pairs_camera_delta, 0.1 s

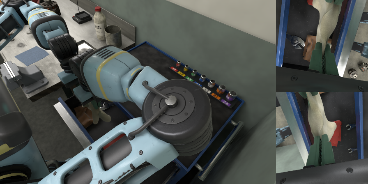R -159 50 608, -7 61 79, 73 -51 46, 2. L -220 8 657, 15 77 62, -74 51 -45, 3. Base. Camera 761, 1 -63 -78

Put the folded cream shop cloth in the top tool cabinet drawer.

R: position x=+0 y=+14 z=+17 rotation rx=-0.4 ry=-0.5 rz=+0.8 grip=-2 | L: position x=+0 y=+13 z=+16 rotation rx=-0.1 ry=-0.4 rz=+1.0 grip=-3 | base forward=+0 left=+0 turn_left=+0.0
